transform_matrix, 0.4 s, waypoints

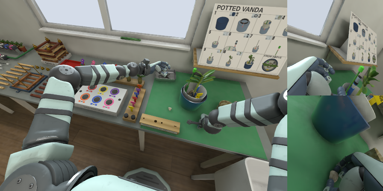R 498 -229 800, -1 -1 -100, 96 -27 0, 10, tips 14 23 91, 15 54 92, 5 37 62, -8 34 55. L 638 7 1041, -12 -96 -25, -99 12 0, 21, tips 14 -16 90, 14 -62 92, 5 -37 63, -8 -34 56. Base. Head 15 51. Camera 129 19 1445, 60 16 -78, 25 -97 0
right matrix: 0.266 0.964 -0.006 0.498 0.964 -0.266 -0.012 -0.229 -0.013 -0.003 -1.000 0.800; gripper: 0.010; thumb: 0.014 0.023 0.091; index: 0.015 0.054 0.092; middle: 0.005 0.037 0.062; ring: -0.008 0.034 0.055
left matrix: -0.031 -0.993 -0.117 0.638 -0.253 0.121 -0.960 0.007 0.967 -0.001 -0.255 1.041; gripper: 0.021; thumb: 0.014 -0.016 0.090; index: 0.014 -0.062 0.092; middle: 0.005 -0.037 0.063; ring: -0.008 -0.034 0.056
base: 0.000 0.000 0.000
head: 0.255 0.895

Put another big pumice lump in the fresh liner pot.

right matrix: 0.270 0.963 -0.008 0.498 0.963 -0.270 -0.012 -0.229 -0.014 -0.005 -1.000 0.808; gripper: 0.007; thumb: 0.014 0.025 0.089; index: 0.015 0.050 0.090; middle: 0.005 0.037 0.059; ring: -0.008 0.034 0.053
left matrix: -0.031 -0.993 -0.117 0.638 -0.253 0.121 -0.960 0.007 0.967 0.000 -0.255 1.040; thumb: 0.014 -0.015 0.090; index: 0.014 -0.062 0.091; ring: -0.008 -0.034 0.055
